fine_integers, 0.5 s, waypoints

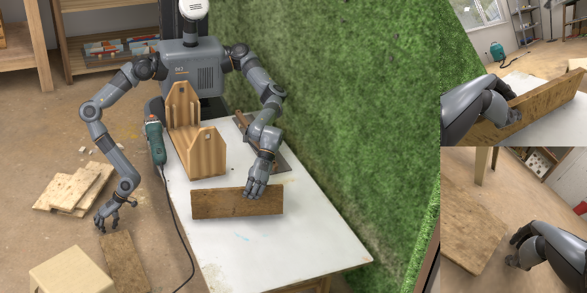R 445 -445 18, 0 2 -100, 17 -99 -2, 27, tips 19 35 124, 26 79 126, 6 78 123, -17 95 122. L 798 48 412, 4 -38 -92, -95 29 -16, 10, tips 17 -31 124, 25 -58 124, 6 -57 124, -13 -56 121. Base. Camera 2218 -426 1711, -78 20 -59, 24 97 1
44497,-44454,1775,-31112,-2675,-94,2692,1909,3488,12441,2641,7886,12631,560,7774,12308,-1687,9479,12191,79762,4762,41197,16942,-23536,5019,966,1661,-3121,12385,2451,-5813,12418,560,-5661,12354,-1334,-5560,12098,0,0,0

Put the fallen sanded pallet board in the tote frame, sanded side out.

41399,-44003,939,-30963,-2331,285,0,2037,5759,11187,2392,4611,11707,560,4662,11966,-1679,9091,12186,79712,4889,41396,16947,-23538,5034,0,2066,-6635,10875,2351,-4115,11714,560,-4185,11485,-1438,-5263,12015,17,0,4
